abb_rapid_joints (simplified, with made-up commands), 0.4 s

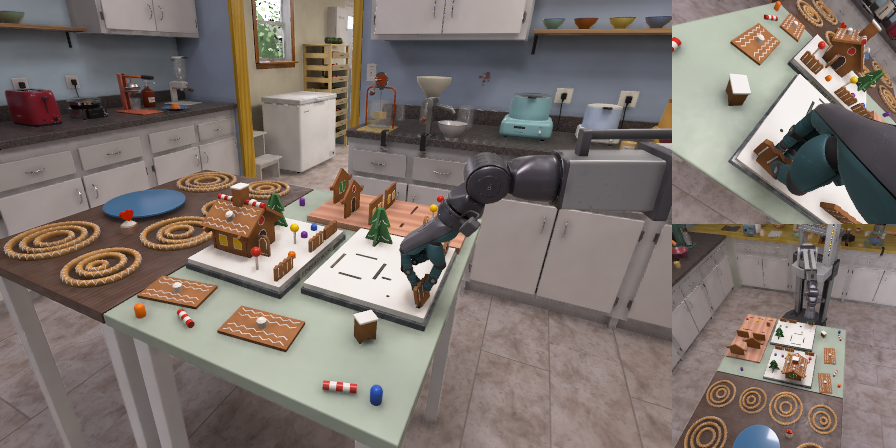R joints -34 86 103 -6 -59 14, 599 366 53, -16 -6 -99, 92 36 -17, 3, tips 15 40 121, 23 60 122, 7 56 123, -8 29 65, -17 31 56. Torso joints 687. Base. Camera 272 908 452, 66 -63 -41, -69 -73 1
MoveAbsJ [-33.5,86.1,102.8,-6.0,-59.3,13.8], v10, fine, tool0;
g_MoveTo 3.1;
Set_thumb [15.5,39.8,121.5];
Set_index [22.6,59.6,122.0];
Set_middle [6.9,56.2,122.9];
Set_ring [-7.7,28.9,64.5];
Set_little [-16.6,30.8,56.5];
Set_torso [687.1];
Set_base [0.0,0.0,0.0];

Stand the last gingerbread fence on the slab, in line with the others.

MoveAbsJ [-31.5,85.5,97.4,0.9,-55.6,2.4], v80, fine, tool0;
g_MoveTo 0.0;
Set_thumb [13.9,48.0,118.3];
Set_index [22.2,56.7,121.3];
Set_middle [5.6,48.8,119.5];
Set_ring [-7.9,29.2,63.3];
Set_little [-16.0,30.8,57.1];
